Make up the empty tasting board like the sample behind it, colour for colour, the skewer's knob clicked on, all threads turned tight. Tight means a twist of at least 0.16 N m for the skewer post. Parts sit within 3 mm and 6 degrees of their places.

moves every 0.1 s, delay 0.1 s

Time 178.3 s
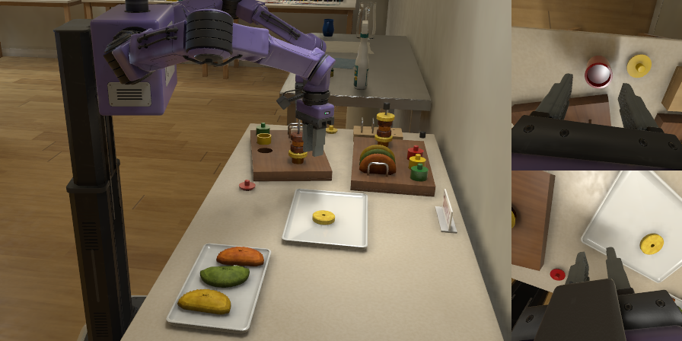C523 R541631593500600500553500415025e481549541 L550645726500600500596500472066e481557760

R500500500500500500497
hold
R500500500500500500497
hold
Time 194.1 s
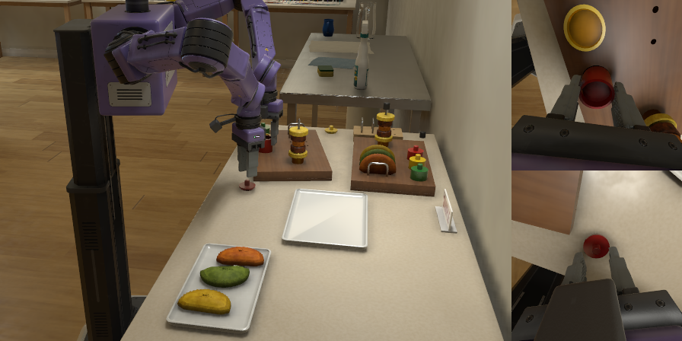C523 R499652607500600500548500412035e479553538 L512649661500600500595500467045e495547728

L500506500
L500506500
L499506500
L499506500
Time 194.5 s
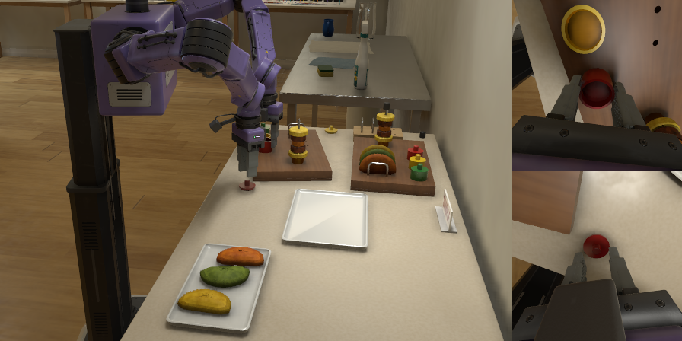C523 R499652607500600500548500412035e479553538 L512651661500600501594500467045e495548727

L499506500
L500506500
L500505500
hold
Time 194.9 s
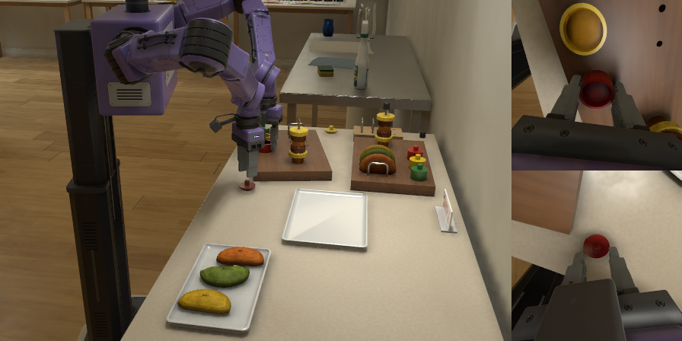C523 R499652607500600500548500412035e479553538 L512654661500600501594500467045e496549726

hold
hold
L500501500500500500511
hold
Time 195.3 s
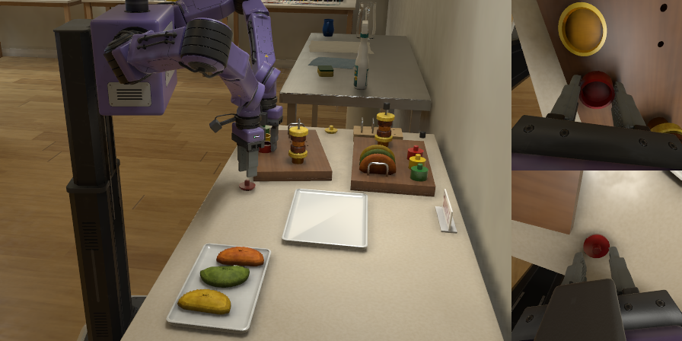C523 R499652607500600500548500412035e479553538 L512654661500600501594500467045e496549726

hold
hold
R500501500 L500497500
R500505500 L499492500
R499511500 L500482500
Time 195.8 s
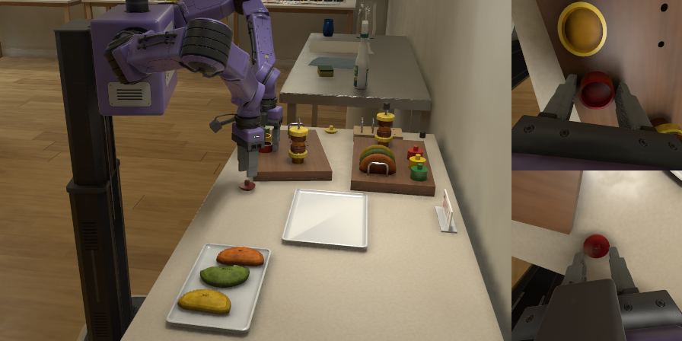C523 R499652607500600500548500412035e479553538 L512654661500600501594500467056e496549726

R499518500 L500471501e493486508
R499521500 L503462510e488482519
R500519500 L507455529e480480536
R499513500 L511454549e471480551
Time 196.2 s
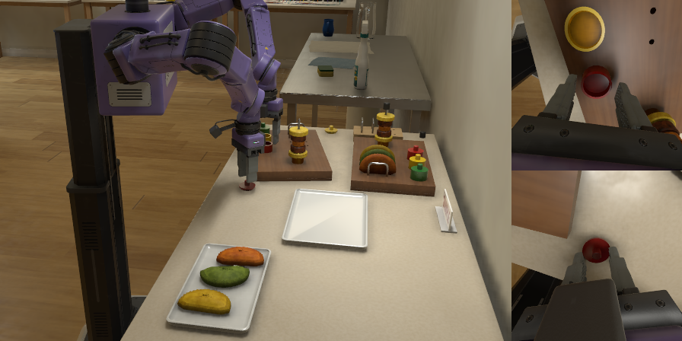C523 R499656607500600500548500412035e481555539 L512647661501600501594500467056e494545729

R499507501 L513453562e464483559
L514455567e460488559
L515457569e458494556
R500500500500500500474 L515460570e456499552
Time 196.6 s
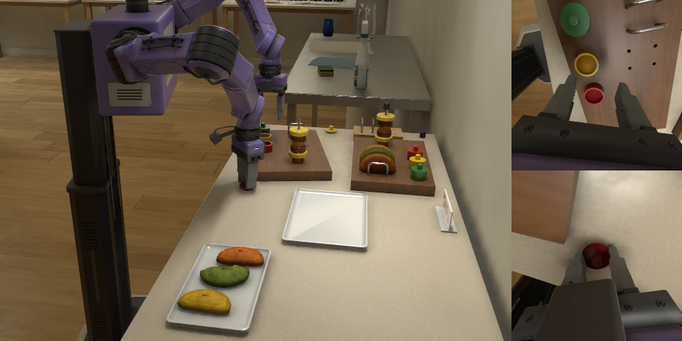C523 R499660607500600500548500412035e483557540 L516632678501600500594499467056e484539746

L516463572e457504546
L516467573e458508541
L516470573e462511535
L515476567e468512528
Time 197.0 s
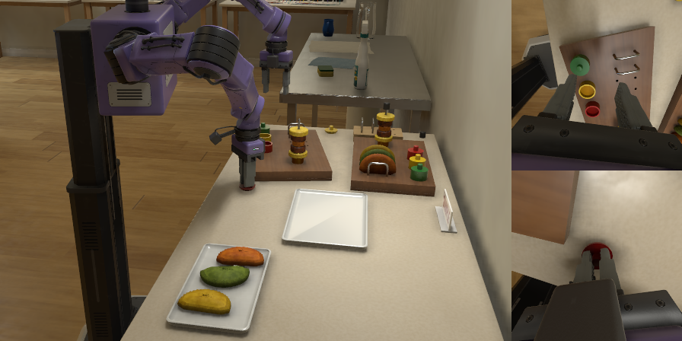C523 R499660607500600500548500412013e483557540 L521619701501600500594499466056e469540763

R500500500500500500497 L512482553e477511520
R500500500500500500497 L508489537e485508512
R500500499500500500505 L504494520e492504506
Le498501501
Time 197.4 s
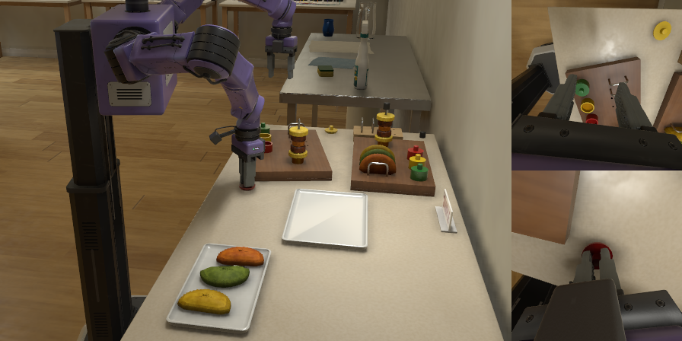C523 R499660607500600500548500412013e483557540 L525612719500600500594500466056e460544771

L501499503501499500500
R500500500
hold
hold
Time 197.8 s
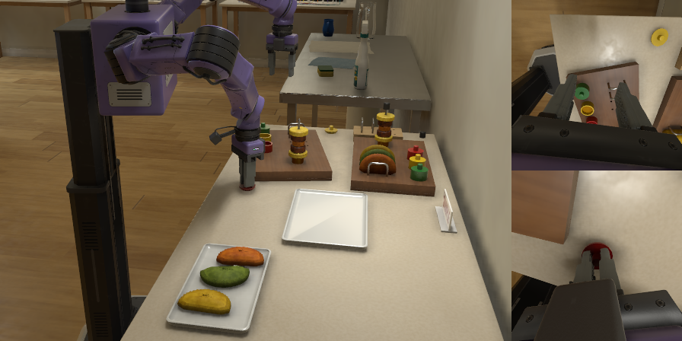C523 R499660607500600500548500412013e482557540 L526612722500600500594500467056e459544771

hold
R500495500 L507505500
R500489501 L517512501
R502478507 L532523503
R505469517e502484508 L546533505500501500478
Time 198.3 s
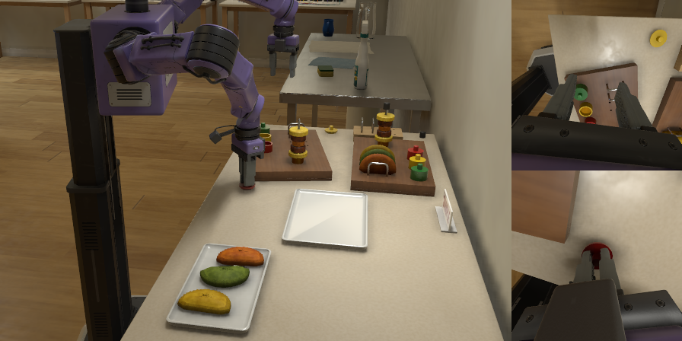C523 R499659607500600500548500412013e482557540 L527613722500600500595500467056e461544771

R510465533e512479521 L556543506
R514467547e522480537 L560549506
R518473560e530484552 L561554506
R519480569e532489560 L560556506
